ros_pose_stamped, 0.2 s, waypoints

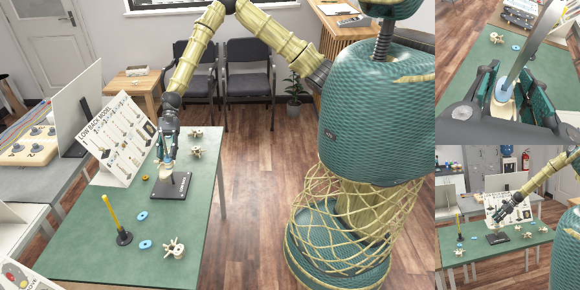R 791 -223 182, 38 71 -60, 88 -47 0, 38. Base. Camera 885 669 860, -26 -76 -60, -92 38 -8
pose: {position: {x: 0.7915, y: -0.2235, z: 0.1821}, orientation: {x: -0.767, y: -0.458, z: -0.385, w: 0.232}}
gripper: {position: 0.0377}
base: {forward: 0.0000, left: 0.0000, turn_left: 0.000}

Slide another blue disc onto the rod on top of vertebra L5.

pose: {position: {x: 0.7916, y: -0.2233, z: 0.1820}, orientation: {x: -0.767, y: -0.458, z: -0.384, w: 0.231}}
gripper: {position: 0.0472}
